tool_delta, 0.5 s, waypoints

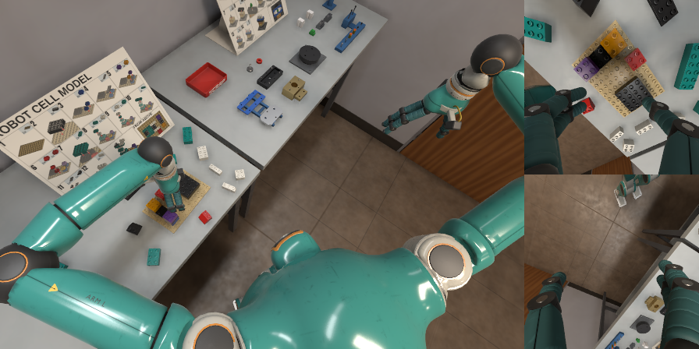R 464 531 412, 0 100 1, -100 0 8, 126, tips 0 -75 146, 12 74 147, -12 74 147. L -166 772 301, 2 100 0, -25 1 97, 79, tips 0 53 146, 12 -42 144, -12 -43 145. Base. Camera 875, 11 89 44, 99 -12 0

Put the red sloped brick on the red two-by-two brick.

R500500500 L455461490500502572473t500483487i500510487m500511486
